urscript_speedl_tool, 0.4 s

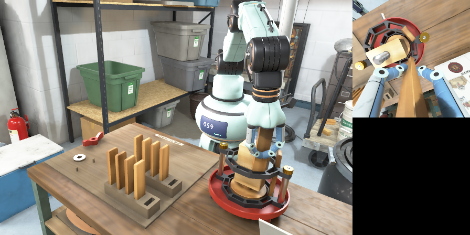R 232 335 575, 12 99 4, -3 4 -100, 6, tips 0 -16 147, 5 6 144, -6 6 144. Base. Camera 549, 2 39 92, 100 -4 0

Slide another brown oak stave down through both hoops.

speedl(in_tool([0.000, 0.000, 0.000, 0.00, 0.00, 0.00]), a=5)
rq_move(235)
set_thumb([0.000, -0.050, 0.021])
set_index([0.040, 0.030, 0.024])
set_middle([-0.039, 0.030, 0.024])
set_base([0.000, 0.000, 0.000])
